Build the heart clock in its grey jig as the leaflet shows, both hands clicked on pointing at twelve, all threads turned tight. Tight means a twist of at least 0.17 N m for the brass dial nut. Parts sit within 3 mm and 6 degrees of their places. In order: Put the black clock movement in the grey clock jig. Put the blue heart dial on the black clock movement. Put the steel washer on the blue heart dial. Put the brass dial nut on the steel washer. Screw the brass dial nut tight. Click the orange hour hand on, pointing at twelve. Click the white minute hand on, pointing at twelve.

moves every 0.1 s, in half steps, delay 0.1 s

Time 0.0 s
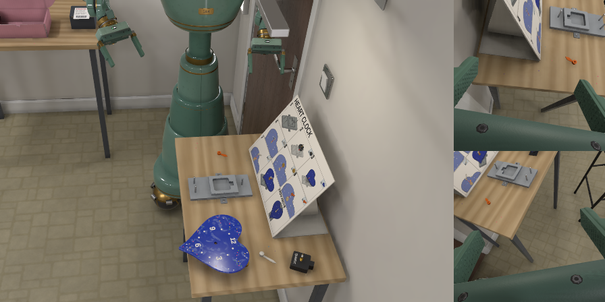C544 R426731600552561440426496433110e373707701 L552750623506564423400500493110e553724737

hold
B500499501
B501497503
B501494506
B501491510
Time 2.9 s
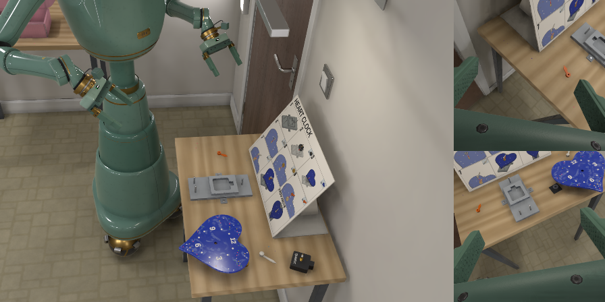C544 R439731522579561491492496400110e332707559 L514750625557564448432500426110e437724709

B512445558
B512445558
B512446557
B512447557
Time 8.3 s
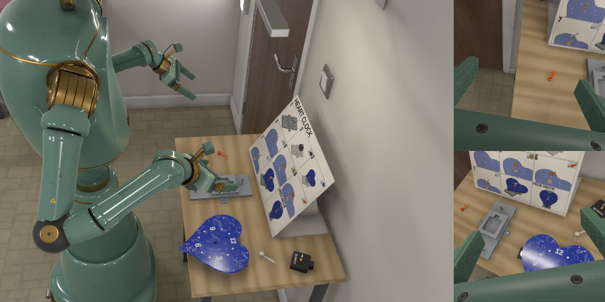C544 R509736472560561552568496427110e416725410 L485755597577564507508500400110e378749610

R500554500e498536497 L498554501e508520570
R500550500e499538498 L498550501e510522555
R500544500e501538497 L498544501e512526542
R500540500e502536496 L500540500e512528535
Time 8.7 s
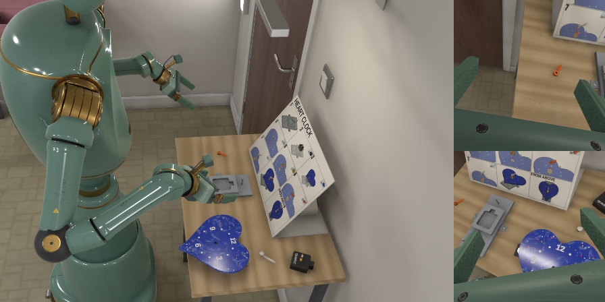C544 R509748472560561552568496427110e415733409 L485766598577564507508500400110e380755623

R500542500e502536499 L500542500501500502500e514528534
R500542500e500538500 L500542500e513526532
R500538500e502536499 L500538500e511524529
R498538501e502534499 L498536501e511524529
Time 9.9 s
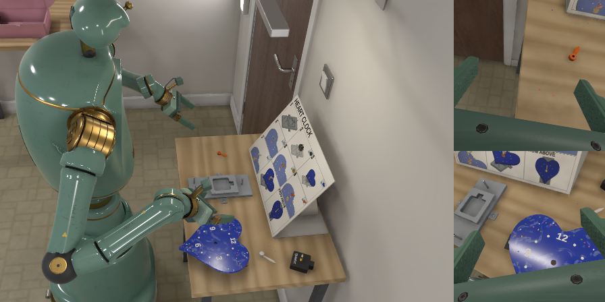C544 R509767472560561552568496427110e415751408 L485787597576565507508500400110e390766640

hold
R506506501500500493500 L501502502492496503500
R511512503501498483500 L499502503482492504500
R515514509502496468500 L501504506467486511500
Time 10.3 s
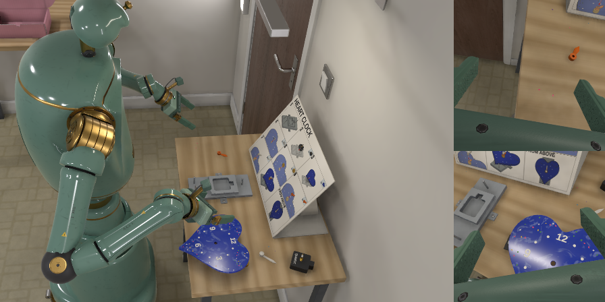C544 R510768472562558553568494427110e413753410 L485788598575566505510496401110e389766640

R518514517501494457497 L505502508454478517500
R513510518504492453500 L507500507447470521500
R508506514509490457500 L506498506443466526500
R508506502512492469500 L507494503444462528500
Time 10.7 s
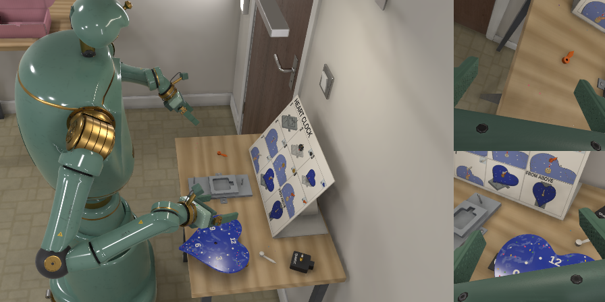C544 R513771476574535558567474431107e406759417 L486788599565576492531464412110e392766641

R512502493516494483497 L508492502447460528500
R514494489524494492500e511494491 L508492502451458531500
R518482487530494495500e507524519 L509490499455456533500
R529474482545504496500e501560558 L508488497456452535500
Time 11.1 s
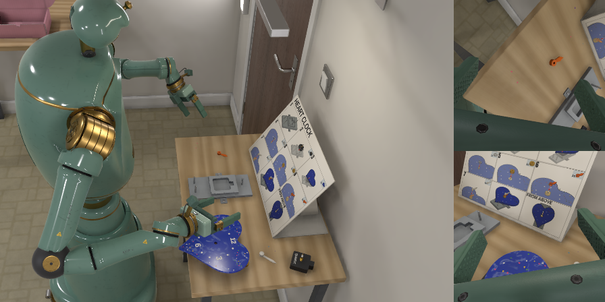C544 R516771474574518565567476430104e407759417 L488786600551583478565446447110e400767641

R541470475557514497496e504574582 L508486495457452534500
R548470470562518502500e512566584 L508484495460450534500
R550472467563520506500e520554574 L510484494463450535500
R555476464560524510500e526544564 L511484491464450537500
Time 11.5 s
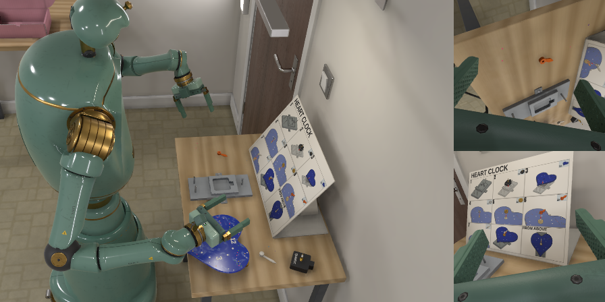C544 R526764468581490558559509420100e410773434 L490783599539586468590457494110e409765643

R561480462558526514497 L511482491465448538500
R564486467552524515500 L511478491468448539500
R566492473542522519500 L511478491469446541500
R557500486525522517500 L511478488469446541500
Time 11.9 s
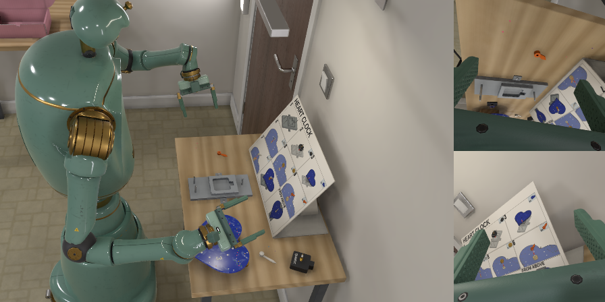C544 R539761460591478536542548423097e419778440 L493779596527586458592490538110e418759647

R543510497509522515500 L511476488471448541500
R534516502500522514500 L511474488471448541500e530478507
R533524503493520516496 L513474487472446543500e526482505
R543532504489512521500 L513474487475448544500e526480508
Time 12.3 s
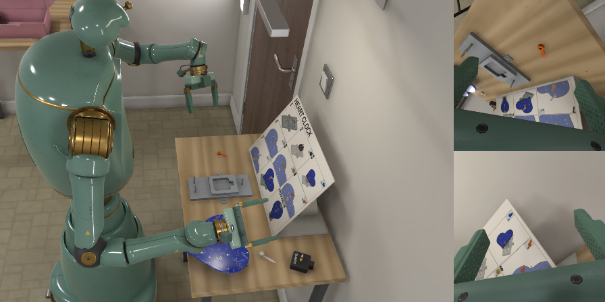C544 R549763460597487519523557421097e427773430 L495774594519583448566529570110e424754650

R554538504487504525497 L516472488475448544500
R554540500485504528500 L516472488476448545500
R546538495482508532500 L516472488478448544500
R537536491482508535500 L516470488478448544500
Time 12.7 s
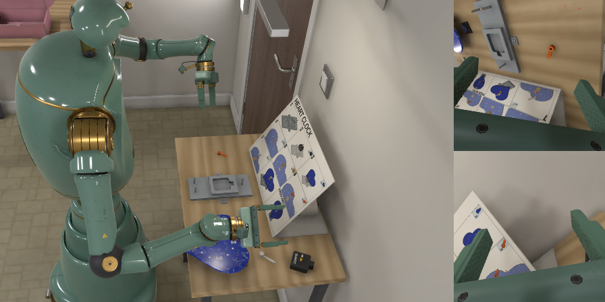C544 R561772460599507513508551415090e445760418 L499768591513579439519558579110e430748652

R533534489483508537496 L516468488477448547500
R529532487481508538500 L519468488477448547500e519484500
R524532485479510539500 L520470490478450549500
R520534490478510544500 L519470488478450549500
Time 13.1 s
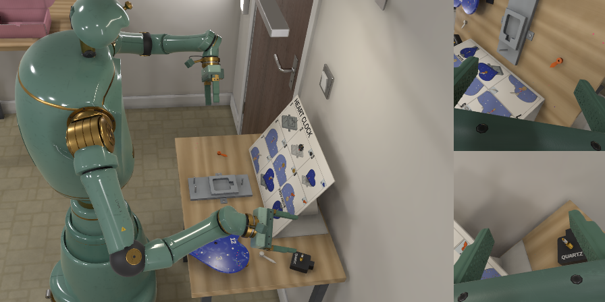C544 R568779457594535503489538408086e459749416 L503761588511572431465568565110e434744652

R517538494478508549495 L521468489480450548500
R514538500480506548500 L523468491480450548500
R510536505481504549500 L524468492479450550500
R504528507484502543500 L524468492479452550500
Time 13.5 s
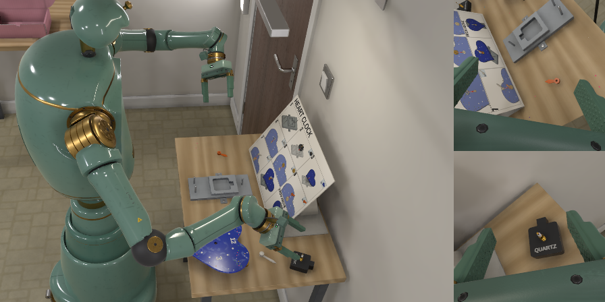C544 R572788455576564489473515405081e472745423 L508754585512565425422553533110e438739653

R500520507488500533500 L524468492481452549500
R499512506491500524500 L524470492482454547500e510488501
R498506504495500515500 L521474496483460541500e509492499
L518478496486466535500
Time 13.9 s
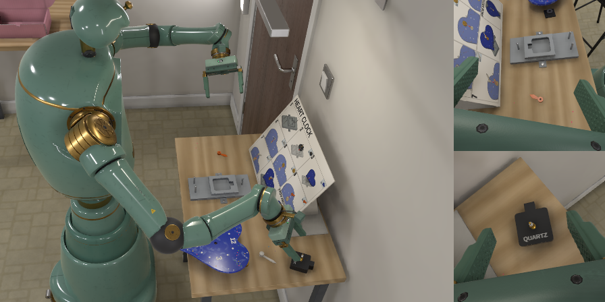C544 R573792457559579483471501404081e478744430 L513747584516559421402520495110e440736653

L514482496488474526500
L508488497492482517500
L504492500495490510500
hold
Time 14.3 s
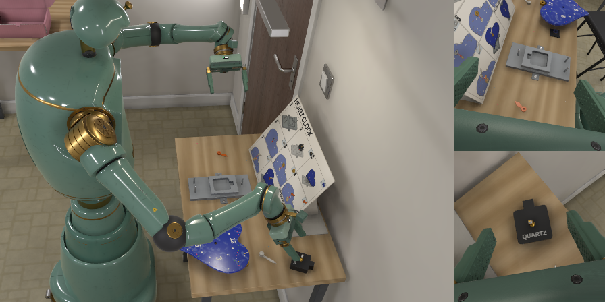C544 R573792457558580483471500404081e479744430 L516744583519556419403501477110e441734654

hold
hold
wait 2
L497498499
hold
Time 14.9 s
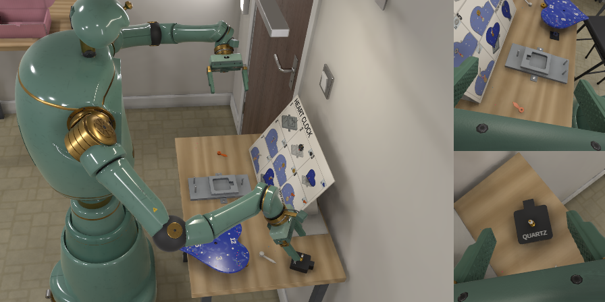C544 R573792457558580483471500404081e479744430 L516744583519556419403500477110e441734654

hold
hold
R509522499500500500493
R520546497500500500491
R521558496
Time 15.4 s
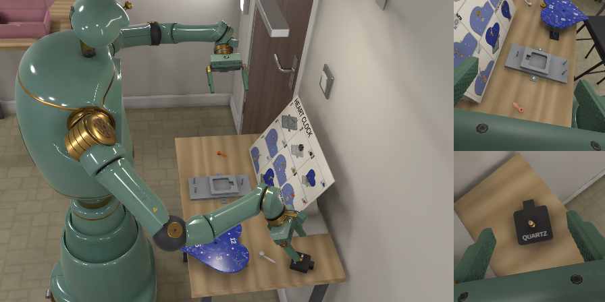C544 R574796457558580483471500404072e480746432 L516744583519556419403500477110e441734654

R518562496
R512554497
R506540499
R502522499
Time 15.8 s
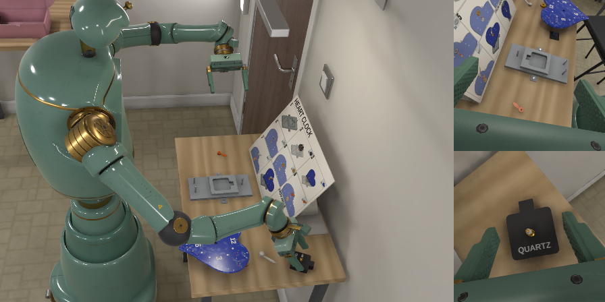C544 R578808456558580483471500404072e481749438 L516744583519556419403500477110e441734654

hold
hold
hold
R500500500
hold
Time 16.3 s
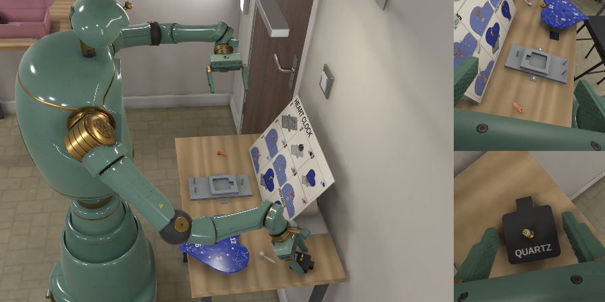C544 R578810456558580483471500404072e481749439 L516744583519556419403500477110e441734654

hold
hold
R498498501500500500460
R500498500500500500460
R499500498500500500460
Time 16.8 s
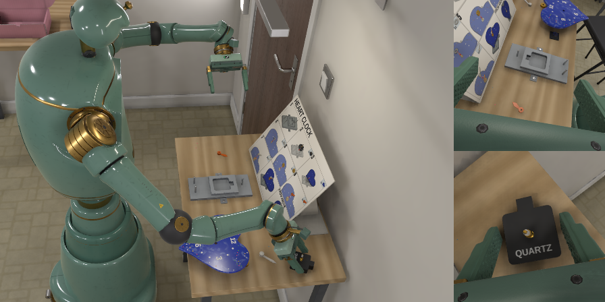C544 R578810456558580483471500404055e481749439 L516744583519556419403500477110e441734654

R499500498500500500490
R497488502500500500490
R492468505500500500490
R476454515500496500500
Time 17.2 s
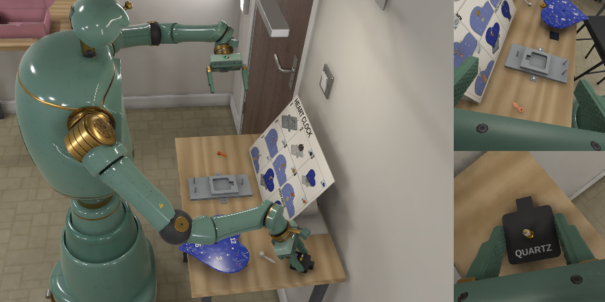C544 R578808456558580483472500404055e481748437 L516744583519556419403500477110e441734654

R451452531500492500500
R430456543501490502500
R424458547501488502500
R422466553499488503500
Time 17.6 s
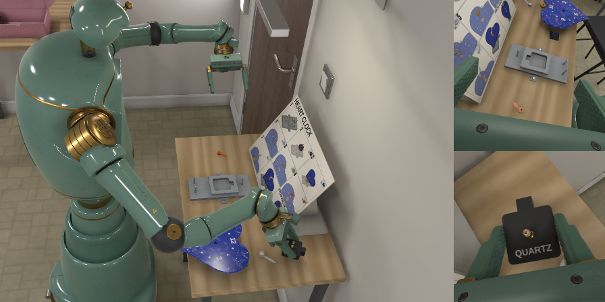C544 R566798464559580487477500403055e475747428 L516744583519556419403500477110e441734654

R422474560499488503500
R425482565499488503500
R427488569501488502500e487520506
R426494574500488500500
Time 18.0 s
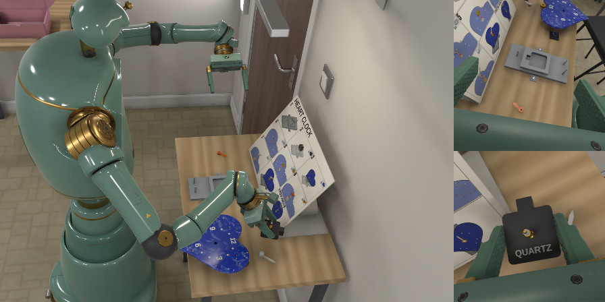C544 R550792477559580492487500401055e471749426 L516744583519556419403500477110e441734654

R429498575500488500500
R433502577500486500500
R432506580500486500500
R434508579500488500500
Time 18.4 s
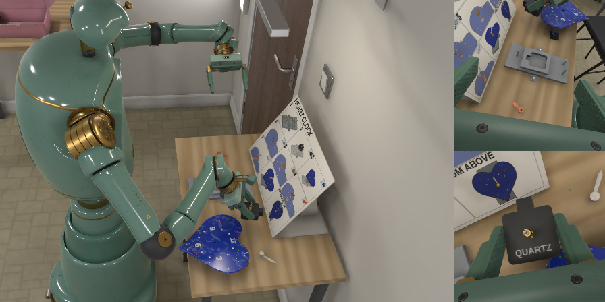C544 R534792494560580498497500400055e470756432 L516744583519556419403500477110e441734654

R435508578500488500500
R435508578500488500500
R435510581500488500500
R440512577500488500500
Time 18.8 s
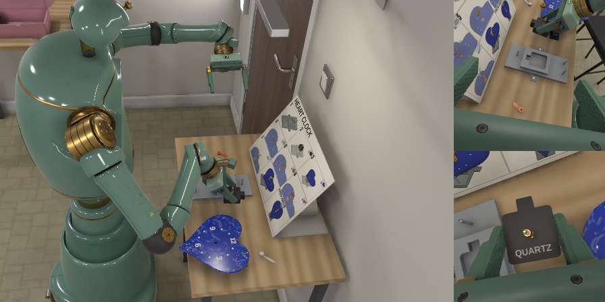C544 R520794512560580504506500400055e469764443 L516744583519556419403500477110e441734654

R440512575500488500500
R449510562500490500500
R461506548500494500500
R477504528500496500500
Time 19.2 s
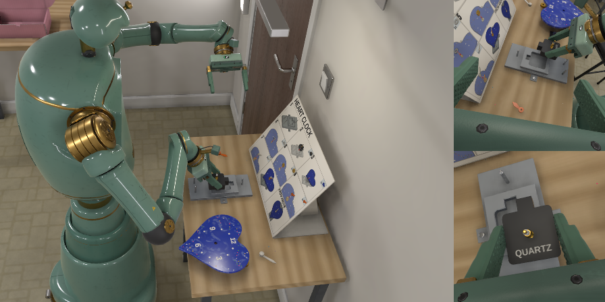C544 R508797527560580508514500401055e467770454 L516744583519556419403500477110e441734654

R490502511
hold
hold
hold
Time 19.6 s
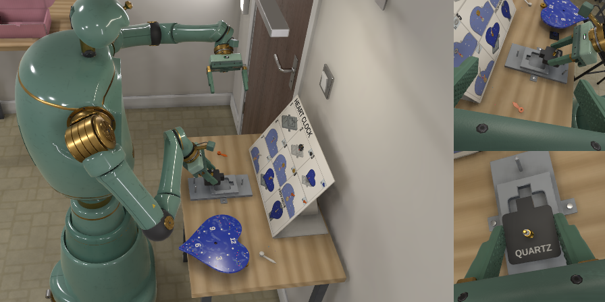C544 R506797530560580509515500401055e467770455 L516744583519556419403500477110e441734654

hold
R517508504
R535516507
R539518509500498500500
R535520507
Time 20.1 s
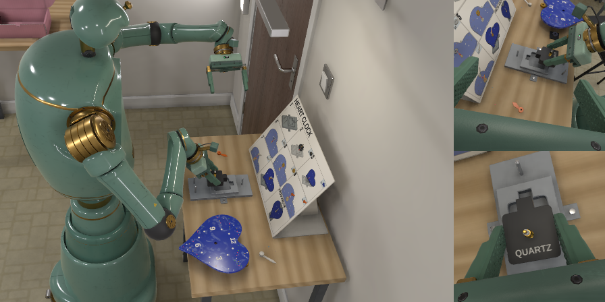C544 R511800531559580508515499401055e470768456 L516744583519556419403500477110e441734654

R524522504502498499500
R510522501
R502520499
R500518500
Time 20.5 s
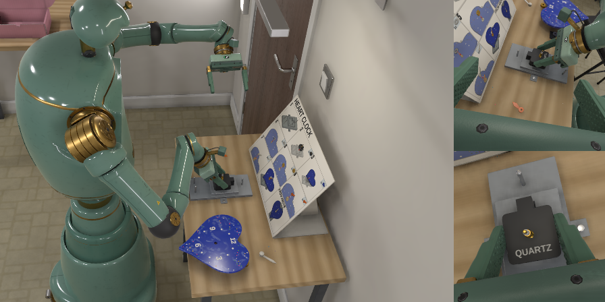C544 R516805532560580510516500401055e471767455 L516744583519556419403500477110e441734654

R500512500
hold
hold
R500502500501500502520
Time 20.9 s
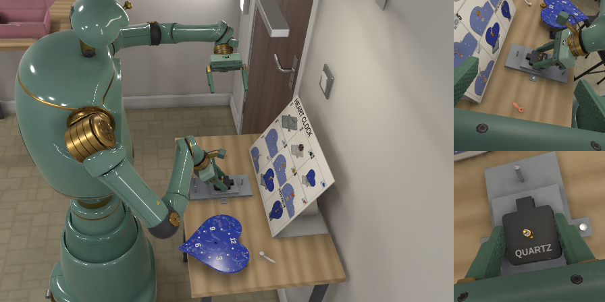C544 R516807532560580510516500401055e471767455 L516744583519556419403500477110e441734654

hold
hold
R501502497500500500500
R498494497
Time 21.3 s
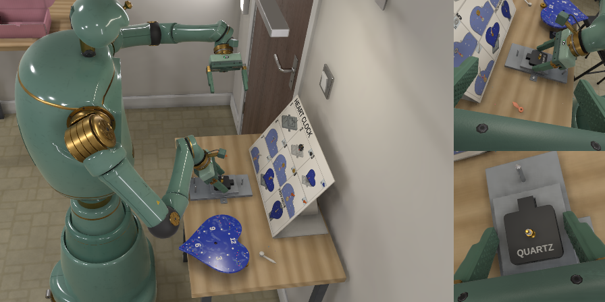C544 R516807532559580510516500401074e471768456 L516744583519556419403500477110e441734654

R492480495
R486462497
R482448497
R483450499
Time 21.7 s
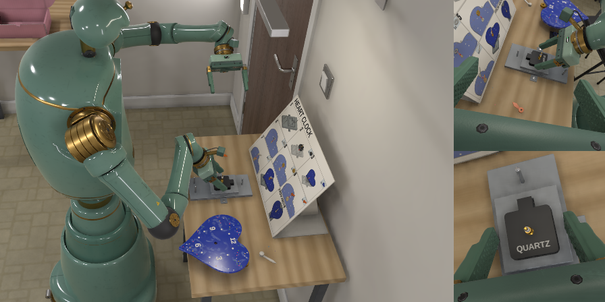C544 R514801531559580510516500401075e471768455 L516744583519556419403500477110e441734654

R487460498
R490474492500498500500
R495486480502496503500
R495492458505490504495
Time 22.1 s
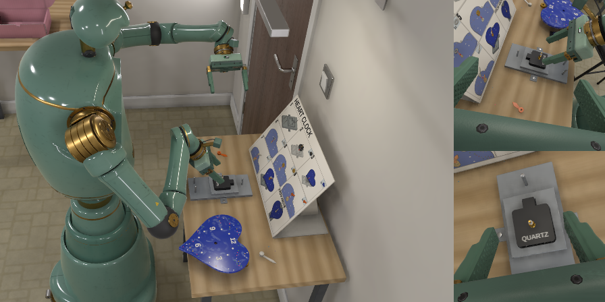C544 R511793530559580511517501401075e470767454 L516744583519556419403500477110e441734654

R495492430509484499500
R487492411508480490494
R480492404501476478500
R476496412493476469496
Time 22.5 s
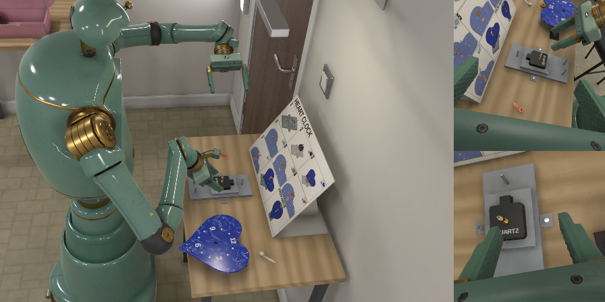C544 R509792514560577522530504405064e465757427 L516744583519556419403500477110e441734654

R473502423487480463500
R471508431481482462496
R470512436475484464500
R464512438469484465495
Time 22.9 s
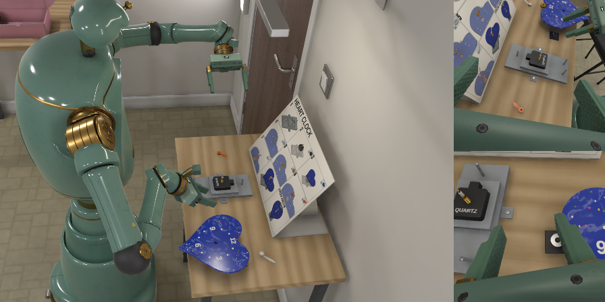C544 R502792497575561525543483412056e453747411 L516744583519556419403500477110e441734654

R455512439463484464500
R448512438460484461495
R444510440457484461500
R443510441454486460496
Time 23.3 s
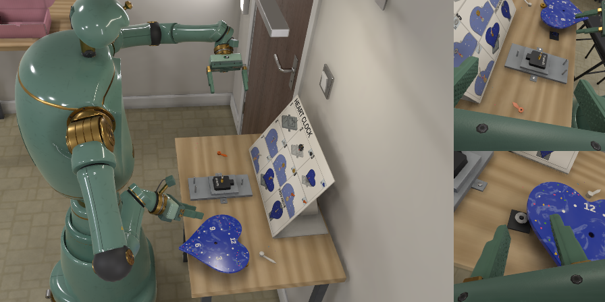C544 R492795483587545520544447428046e444742405 L516744583519556419403500477110e441734654

R445508442451486460500
R451506443450488461495
R454506444450490461500
R457502446452490461497
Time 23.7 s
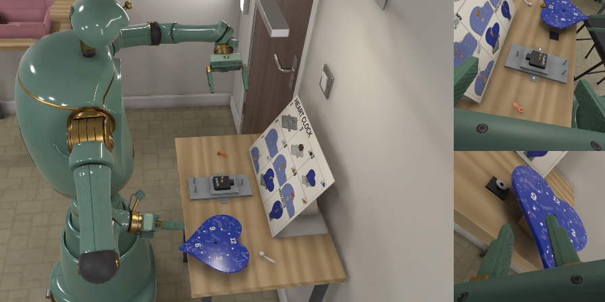C544 R479796471595525517530414459037e437742403 L516744583519556419403500477110e441734654

R461500452457490465500
R469498458462492469500
R485496465470496474500
R495496473480498482500
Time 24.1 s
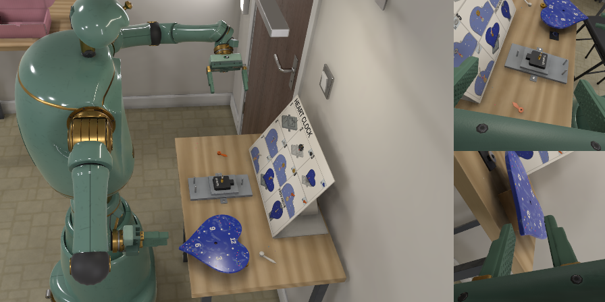C544 R471796461598506519508401491034e434741403 L516744583519556419403500477110e441734654

R502498480486498490500
R503498489491500494497
R502498496
hold
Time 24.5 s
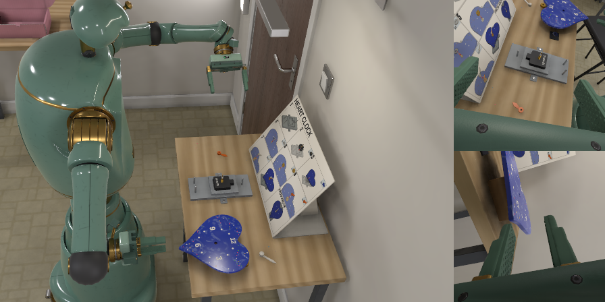C544 R471796457598500520500400500031e434741402 L516744583519556419403500477110e441734654

hold
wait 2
R513514502
R530528503500498500500
R546530507
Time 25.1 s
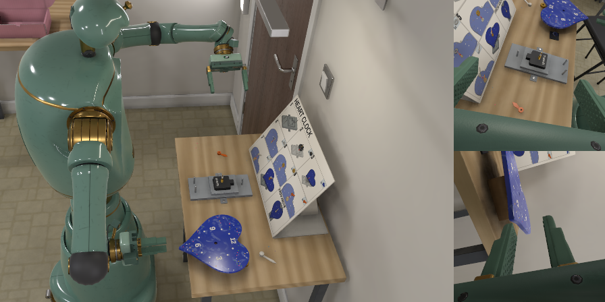C544 R474798457598500520500400500031e435742403 L516744583519556419403500477110e441734654

R554526511501498502500e526514512
R551514511
R544504510
R539500509
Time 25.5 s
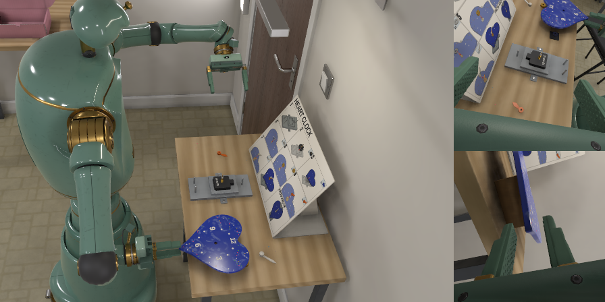C544 R485803459598500521500400500031e440745405 L516744583519556419403500477110e441734654

R530498507
R519498505
hold
hold
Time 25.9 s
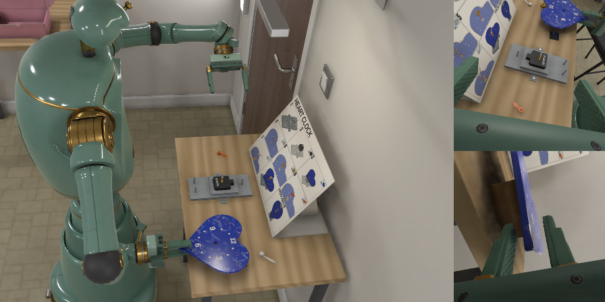C544 R491803461598500521500400500031e441745406 L516744583519556419403500477110e441734654

R497500499
hold
hold
R500500500500500500469
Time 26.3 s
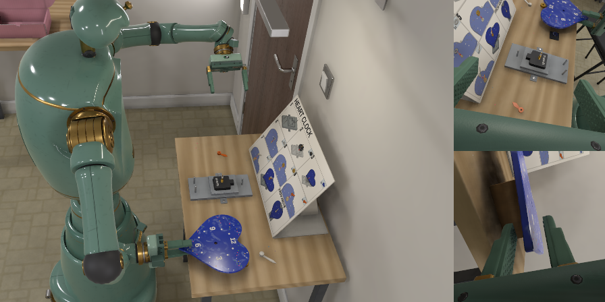C544 R491803461598501521501400500031e441745406 L516744583519556419403500477110e441734654

hold
hold
hold
R498496501
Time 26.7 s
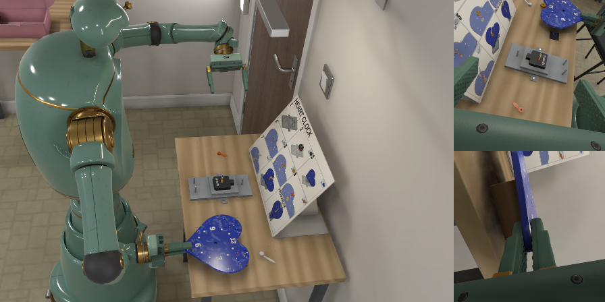C544 R491803461598500521500400500008e441745406 L516744583519556419403500477110e441734654

R498478504500500500500
R500460512
R504454540
R504456571
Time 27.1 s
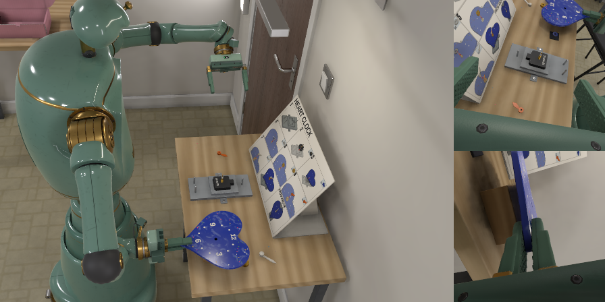C544 R491796465598502521502400501008e442742404 L516744583519556419403500477110e441734654

R503464588501502497500
R504472594
R503480597501502497500e517564551
R503486597e519566561
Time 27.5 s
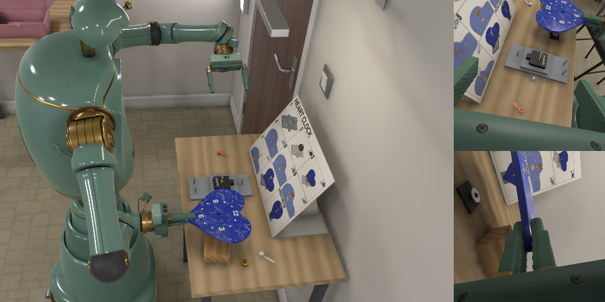C544 R492790485598502519502400501008e445753413 L516744583519556419403500477110e441734654

R505492598501500497500
R505498598501502497500
R503504597
R503506597
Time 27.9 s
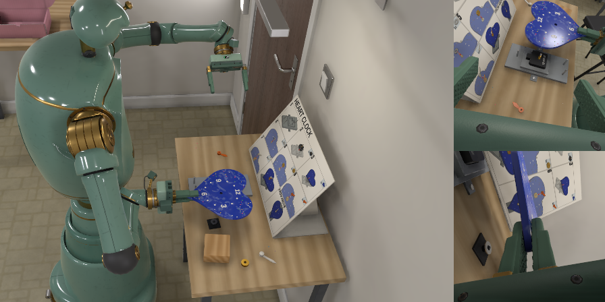C544 R494790507599501517501400501008e447768429 L516744583519556419403500477110e441734654

R504508594501500497500
R503510585501502497500
R502508567
R501506547502500499500e505514546
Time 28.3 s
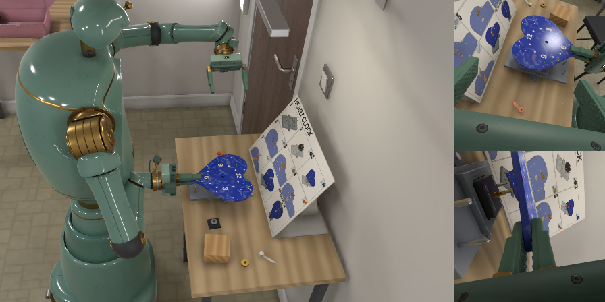C544 R495793526599501516501400501008e448777447 L516744583519556419403500477110e441734654

R499504522e506506525
R499500506
hold
hold
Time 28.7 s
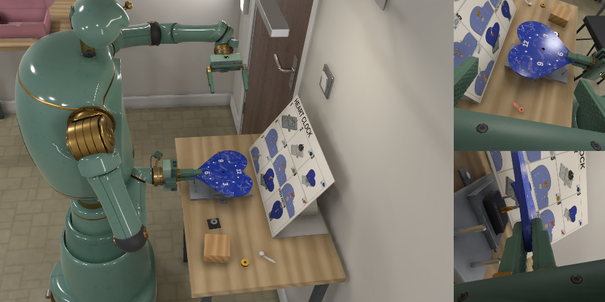C544 R495793529599501516501400500008e448778450 L516744583519556419403500477110e441734654

hold
R498510501
R498522501500500496500
R498524501
R499518498
